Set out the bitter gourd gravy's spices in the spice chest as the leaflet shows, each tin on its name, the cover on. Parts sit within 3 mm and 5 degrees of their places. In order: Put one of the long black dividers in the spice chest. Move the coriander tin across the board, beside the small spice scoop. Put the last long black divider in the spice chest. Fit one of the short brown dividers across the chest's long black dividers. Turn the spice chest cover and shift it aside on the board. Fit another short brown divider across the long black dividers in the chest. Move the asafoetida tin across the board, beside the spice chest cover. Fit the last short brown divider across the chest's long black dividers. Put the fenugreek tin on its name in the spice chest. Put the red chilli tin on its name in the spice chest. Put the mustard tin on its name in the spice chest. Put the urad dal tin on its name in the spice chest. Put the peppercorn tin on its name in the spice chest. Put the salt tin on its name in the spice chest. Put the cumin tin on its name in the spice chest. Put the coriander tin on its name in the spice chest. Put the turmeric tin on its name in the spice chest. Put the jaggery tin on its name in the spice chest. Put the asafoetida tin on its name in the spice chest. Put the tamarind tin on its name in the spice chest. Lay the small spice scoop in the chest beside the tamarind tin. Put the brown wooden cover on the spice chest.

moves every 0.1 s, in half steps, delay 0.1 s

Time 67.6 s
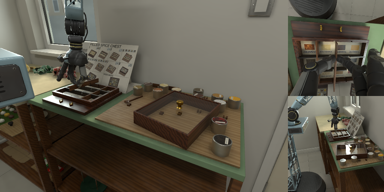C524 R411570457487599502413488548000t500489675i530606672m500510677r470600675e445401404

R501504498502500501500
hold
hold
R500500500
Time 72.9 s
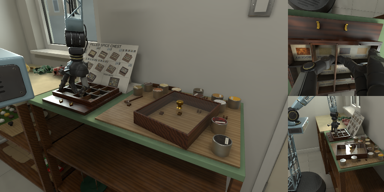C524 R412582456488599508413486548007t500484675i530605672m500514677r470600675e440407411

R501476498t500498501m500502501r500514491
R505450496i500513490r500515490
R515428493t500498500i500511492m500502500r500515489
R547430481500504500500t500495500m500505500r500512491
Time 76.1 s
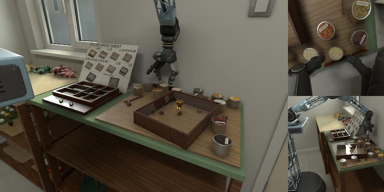C524 R530570481498600503440496580065t500455676i530623659m500543678r470623658e494433393

R496516499
R493530500
R496536499
R497532501
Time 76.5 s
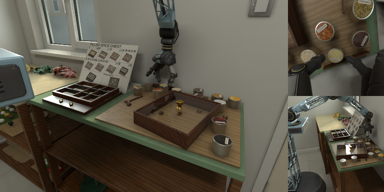C524 R529575481498600503440496580065t500455676i530623659m500543678r470623658e495436395

R498518499t500502500m500498500
R498508499t500505500m500495500
R500504500
Rt500505500m500495500
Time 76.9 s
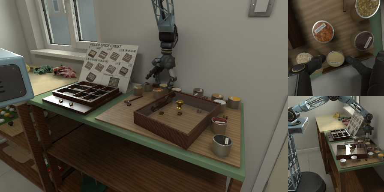C524 R529578481498600503440496580058t500458676i530623659m500539678r470623658e495438395

R500502500t500505500m500495500
Rt500501500m500495500
Rt500499500m500495500
Rt500511498i500500499m500483496r500499500
Rt500524494i500497503m500466488r500496503
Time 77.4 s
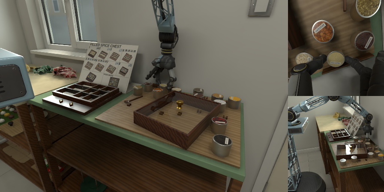C524 R529579481498600503440496580053t500460676i530623659m500536678r470623658e495438395

R500498500t500534488i500493505m500454479r500493506
R500488500i500493506r500493505
R500470500t500534488i500492506m500453479r500495504
R499440497500498500500t500533489i500492505r500495503
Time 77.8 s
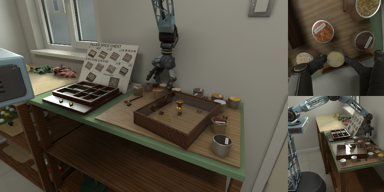C524 R529577481498600503440496580048t500463675i530615665m500534678r470613667e494436395

R492418490500490500500i500492505r500494504
R479418464500468500500i500493504
R464434436500444500500i500492505r500494504
R453466419499428502500
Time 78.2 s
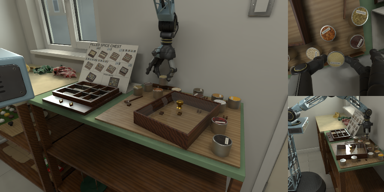C524 R526562476498600503428497569048t500463675i530605671m500534678r470607671e493422385

R450494414499422502500
R448512413499420502500
R446514412499422502500r500500499
R446512412499422502500e521480437
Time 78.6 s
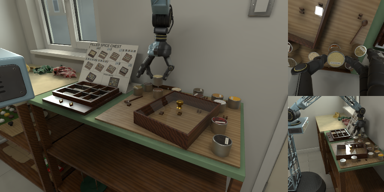C524 R516561457498600501402497519048t500463675i530600675m500534678r470603673e495414372

R446516412499422502500r500499500e522486440
R449522416501422503500r500495502e518490449
R448532420499424502500e516496460
R458552437499440502500r500494503e519516484
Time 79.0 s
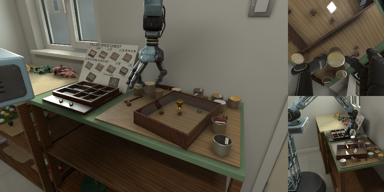C524 R506564441497600499405497469048t500463675i530600675m500534678r470602673e498411363

R472566456499460502500
R486558478499482502500
R493538493499494502500t500525493m500463486
R498518499t500509498m500486497r500501500
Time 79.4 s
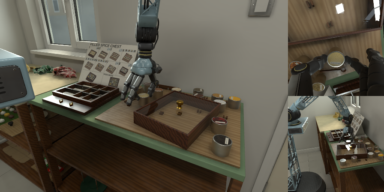C524 R499577431497600498420497440048t500463675i530600675m500534678r470596676e502416363

R502506501t500499500m500500501r500501499
Rm500501500
R500500500t500499500
Rm500500499
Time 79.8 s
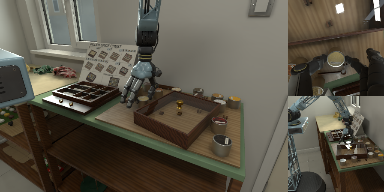C524 R499579431497600498420496440052t500461675i530600675m500536679r470596676e502417364

Rt500497500m500501500
Rt500494500i500508495m500505500r500510495
Rt500494500i500514491m500506499r500518490
Rt500497501i500518487m500504500r500520488
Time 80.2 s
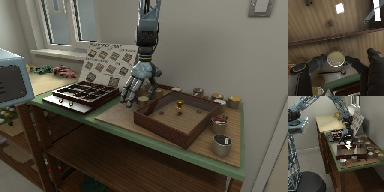C524 R499579431497600498420496440059t500458675i530604672m500539678r470602673e502417364

Ri500514490r500516489
R500494500i500511491r500511492
R500486500i500507494r500507494
R500474500
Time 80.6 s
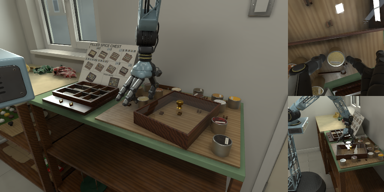C524 R499577431497600498420496440064t500455676i530622659m500542678r470623659e502416363

R500466500i500503498r500502498
R500468500
R500480500r500503497
R500492500
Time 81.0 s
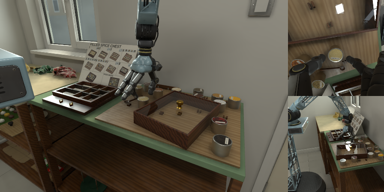C524 R499572431497600498420496440063t500456676i530625657m500542678r470622659e501412360

hold
R500498500
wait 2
Rt500493502i500495504m500507502r500499501
Rt500477505i500485512m500521504r500490508
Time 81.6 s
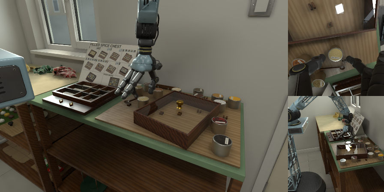C524 R499571431497600498420496440064t500455676i530625657m500543678r470622659e501412360

Rt500462503i500477516m500538502r500478515
Rt500459497i500474515m500538498r500472516
Rt500473496i500479511m500523497r500478511
Rt500485496m500513497
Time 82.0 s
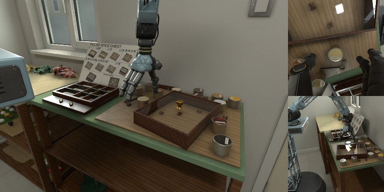C524 R499571431497600498420496440148t500414678i530596676m500585680r470595676e501412360

Rm500506498
hold
R500498500
R500488500
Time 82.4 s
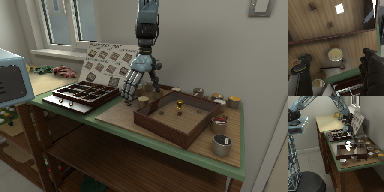C524 R499571431497600498420496440152t500407676i530591678m500590678r470591678e501412360

R500472500
R500444500
R499420497t500502500i500498500m500498500r500498500
R492400483t500505500i500494500m500494500r500494500
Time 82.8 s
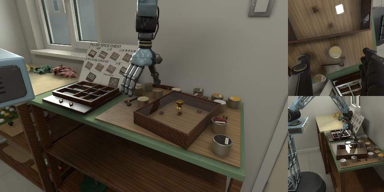C524 R499560431497600498420497440152t500408676i530590678m500590678r470590678e497405355

R481396465t500508500i500492500m500492500r500492500
R461426430t500510499i500490499m500490500r500490500
R444466401t500509499i500490499m500490500r500490500
R437488386t500508499i500490500m500490500r500490500
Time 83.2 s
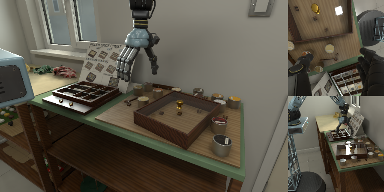C524 R492545418498600498420497440135t500419676i530578678m500578678r470578678e486390342

R437492384t500507500i500490500m500490500r500490500
R435492383t500507500i500490500m500489500r500489500
R436492385498504503500t500507500i500489500m500489500r500489500
R441492399497520505500t500507500i500489500m500489500r500489500
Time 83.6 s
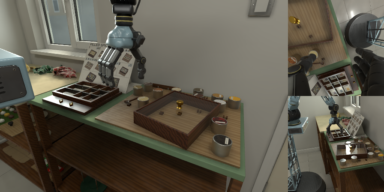C524 R478543394498600498419497441114t500427676i530565678m500565678r470565678e472379330

R451494420495540507500t500508499i500489500m500489500r500489500
R474498463495560511500t500508499i500488500m500489500r500489500
R499500509495570514500t500509500i500488500m500488500r500488500
R518502541494576515500t500510500i500488500m500488500r500488500
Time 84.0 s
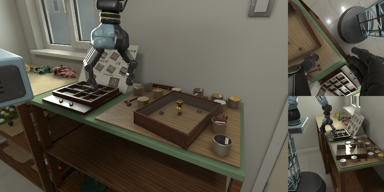C524 R472542384492600498405492470095t500435676i530553678m500553678r470553678e465374326

R524502557497576515500t500510500i500489500m500488500r500488500
R526502564500576514500t500511500i500489500m500489500r500489500
R530502566504576512500t500510500i500488500m500489500r500489500
R531502568505576511500t500510500i500488500m500488500r500488500
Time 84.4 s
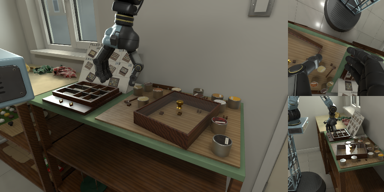C524 R478542398481598506407480532067t500447676i530538678m500538678r470538678e474380330

R530502566506576512500t500511500i500488500m500488500r500488500
R528502568509576511500t500512500i500488500m500488500r500488500
R530504566512576508500t500512500i500488500m500488500r500488500
R528502568511574505500t500512500i500495500m500494500r500494500
